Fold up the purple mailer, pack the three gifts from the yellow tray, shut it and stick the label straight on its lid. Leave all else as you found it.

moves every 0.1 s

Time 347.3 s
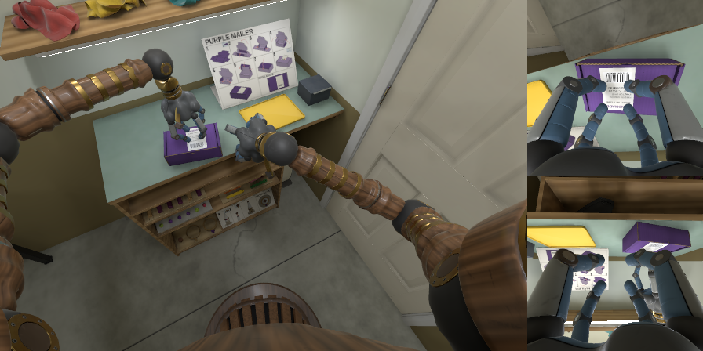C557 R486651389462561570417444504060t500460679i540500679m500540679r460500679e604648310 L435667408508600502447506416050t500536679i534500679m500466679r464500679e370582322 E493557

L502514494498499508500t500499500
L501511497
L501508498e506503504
L501507499
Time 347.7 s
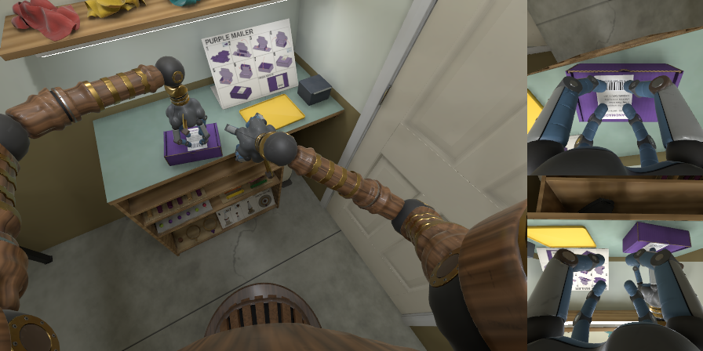C557 R486651389463561570417444505060t500460679i540500679m500540679r460500679e604648310 L435673407500600500447500415050t500535679i534500679m500466679r465500679e373582324 E493557

L500506499
L500507498
L500507499
L500509499r500500501
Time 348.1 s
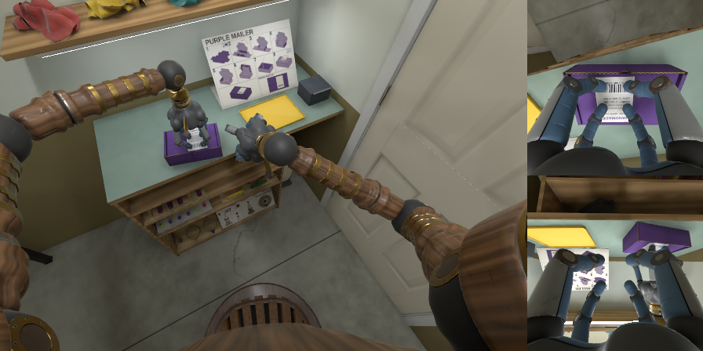C557 R486652390463561570417444505060t500460679i540500679m500540679r460500679e604648310 L435675407500600500447501415049t500535679i534500679m501466678r466500678e373584324 E493557

L501510498m499499501
hold
hold
Lm498499502r499500502
